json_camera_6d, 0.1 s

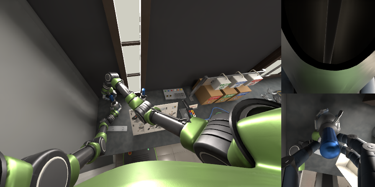R -263 37 834, 1 55 84, 86 -43 27, 32, tips 0 -25 146, 12 24 147, -12 23 147. L -263 120 1027, -1 -70 72, 100 -1 1, 37, tips 0 28 143, 12 -25 144, -12 -26 144. Base. Camera 974, 0 -55 -84
{"right": {"position": [-0.263, 0.037, 0.834], "rotation": [-0.514, -0.715, 0.474, 0.858, -0.434, 0.275], "gripper": 0.032, "thumb": [0.000, -0.025, 0.146], "index": [0.012, 0.024, 0.147], "middle": [-0.012, 0.023, 0.147]}, "left": {"position": [-0.263, 0.120, 1.027], "rotation": [0.000, -0.716, -0.698, 1.000, -0.006, 0.006], "gripper": 0.037, "thumb": [0.000, 0.028, 0.143], "index": [0.012, -0.025, 0.144], "middle": [-0.012, -0.026, 0.144]}, "base": [0.000, 0.000, 0.000]}

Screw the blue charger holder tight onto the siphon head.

{"right": {"position": [-0.263, 0.037, 0.832], "rotation": [-0.813, -0.484, 0.324, 0.582, -0.678, 0.449], "gripper": 0.024, "thumb": [0.000, -0.021, 0.146], "index": [0.012, 0.021, 0.147], "middle": [-0.012, 0.020, 0.147]}, "left": {"position": [-0.263, 0.124, 1.028], "rotation": [0.001, -0.725, -0.689, 1.000, -0.006, 0.008], "gripper": 0.022, "thumb": [0.000, 0.005, 0.135], "index": [0.012, -0.015, 0.143], "middle": [-0.012, -0.008, 0.140]}, "base": [0.000, 0.000, 0.000]}
